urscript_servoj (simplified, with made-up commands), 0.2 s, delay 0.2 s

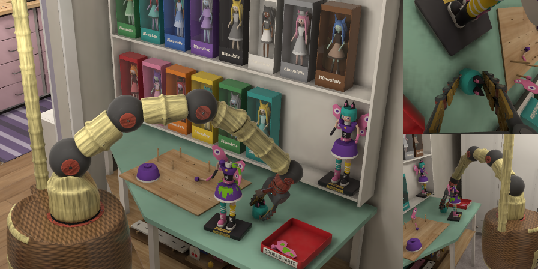R joints 14 53 25 58 36 62 -42, 721 -27 821, -6 55 -83, -7 83 55, 59. Torso joints 253. Base. Camera -323 -1654 2064, 40 81 -44, 90 -44 -1
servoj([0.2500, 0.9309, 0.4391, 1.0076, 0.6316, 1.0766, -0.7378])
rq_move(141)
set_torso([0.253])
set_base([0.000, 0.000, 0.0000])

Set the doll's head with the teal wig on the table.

servoj([0.2504, 0.9334, 0.4394, 1.0067, 0.6333, 1.0740, -0.7352])
rq_move(112)
set_base([0.000, 0.000, -0.0001])
